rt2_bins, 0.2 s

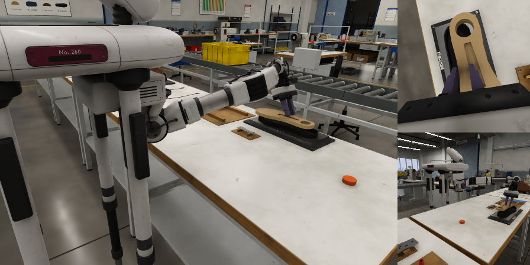R 878 -86 940, -2 -49 -87, -100 4 -1, 24. Base. Camera -129 -740 1320, 56 73 -39, 80 -60 2

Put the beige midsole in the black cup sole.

0 128 124 127 129 128 124 254 128 128 128
